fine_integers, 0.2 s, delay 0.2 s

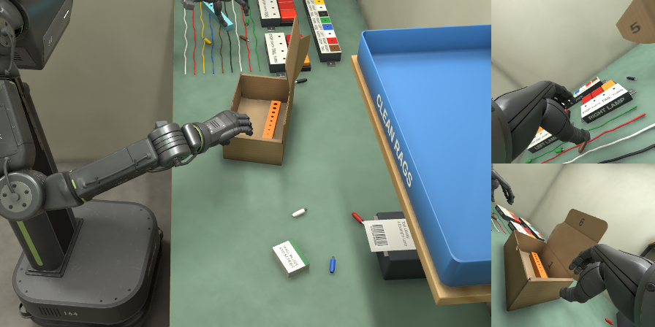R 543 -162 992, 32 45 -83, 64 54 54, 35, tips 12 16 105, 18 63 105, 3 63 105, -11 63 103, -23 65 92. L 495 332 982, 41 5 -91, -87 -29 -41, 55, tips 13 -5 105, 18 -73 105, 3 -73 105, -10 -74 102, -23 -75 92. Base. Camera 652 -1052 1835, -6 69 -72, 100 9 0
54262,-16150,99161,11704,26527,8628,3472,1226,1552,10475,1767,6263,10499,309,6306,10518,-1057,6295,10253,-2287,6496,9182,49497,33208,98213,-22706,16657,-4413,5491,1285,-531,10480,1811,-7271,10525,310,-7293,10518,-1030,-7355,10211,-2262,-7487,9173,0,0,0

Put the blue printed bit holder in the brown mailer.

54258,-16127,99162,11691,26491,8643,3510,1242,1550,10477,1768,6335,10514,311,6311,10514,-1055,6312,10257,-2292,6500,9185,44817,44686,98399,-24854,15097,-4246,5494,1290,-530,10481,1808,-7289,10525,313,-7310,10521,-1023,-7319,10209,-2261,-7491,9198,-16,-30,-1
